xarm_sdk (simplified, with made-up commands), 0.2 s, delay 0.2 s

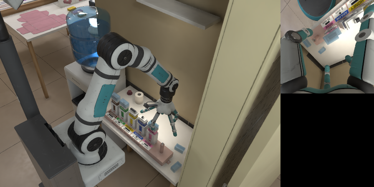R 480 -30 216, -9 -2 -100, 99 7 -9, 123, tips 0 -71 146, 113 -37 129, 41 56 147, -40 55 147, -112 -36 129. Base. Camera -191 -551 1185, 51 53 -68, 74 -68 3
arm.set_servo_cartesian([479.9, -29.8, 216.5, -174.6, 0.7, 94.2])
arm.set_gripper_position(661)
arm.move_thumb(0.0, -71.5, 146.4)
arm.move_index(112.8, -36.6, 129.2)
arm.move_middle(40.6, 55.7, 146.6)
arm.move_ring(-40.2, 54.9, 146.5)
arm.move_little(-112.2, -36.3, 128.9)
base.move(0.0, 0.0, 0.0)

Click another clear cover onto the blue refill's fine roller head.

arm.set_servo_cartesian([499.6, -58.3, 216.2, -176.0, 1.5, 94.5])
arm.set_gripper_position(506)
arm.move_thumb(0.0, -59.4, 146.6)
arm.move_index(113.0, -36.2, 128.8)
arm.move_middle(30.0, 41.8, 146.8)
arm.move_ring(-29.6, 40.7, 146.8)
arm.move_little(-113.0, -36.4, 128.8)
